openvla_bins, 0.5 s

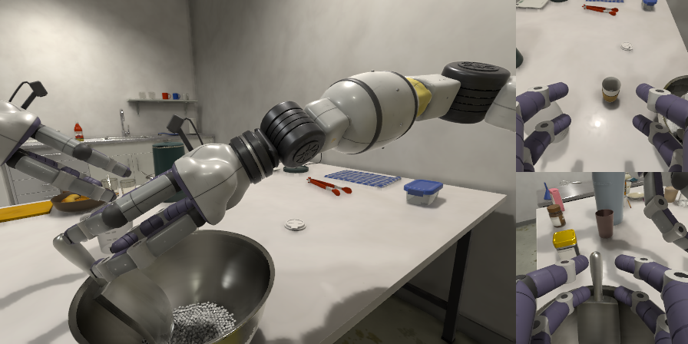R -234 102 367, -87 49 -11, -19 -13 97, 42, tips 30 -34 234, 29 34 235, -29 33 234, -29 -33 235. L -355 12 552, 60 45 66, 69 13 -71, 110, tips 29 68 235, 29 -68 235, -29 -67 235, -29 68 235. Camera 372, -3 -98 -21

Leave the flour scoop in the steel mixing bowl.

162 76 125 128 127 129 53 128 128 128 128 128 128 128 128 128 128 128 128 128 128 128 128 128 128 139 128 128 128 128 128 128 128 128 128 128 128 128
